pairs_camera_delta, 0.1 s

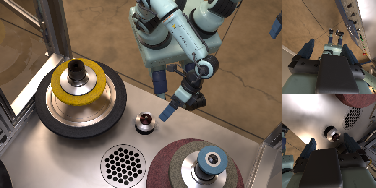R 99 58 1205, -49 65 58, -42 41 -81, 94. L 486 -212 1126, -6 51 86, -95 24 -21, 94. Camera 1160, 6 -51 -86

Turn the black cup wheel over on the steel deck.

R: position x=-5 y=+5 z=+5 rotation rx=+7.5 ry=-9.7 rz=-0.1
